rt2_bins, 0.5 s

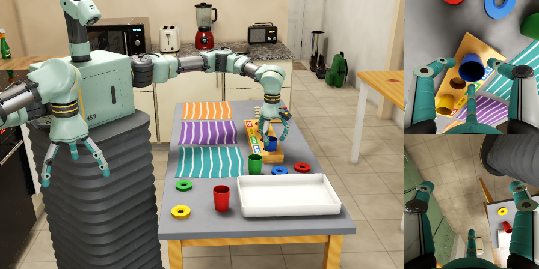R 342 -248 252, 0 0 -100, 0 100 0, 142, tips 0 -82 147, 71 41 147, -71 41 147. L 416 530 82, 0 0 -100, 23 -97 0, 67, tips 0 42 146, 36 -21 147, -36 -21 146. Base. Camera 1195 -689 739, -62 67 -41, 74 67 -3

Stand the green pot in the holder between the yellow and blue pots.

0 128 128 128 128 128 128 0 128 128 128 128 128 128 128 128 128 143 72 148 128 128 128 123 128 129 128 129 127 128 127 127 128 128 128 128
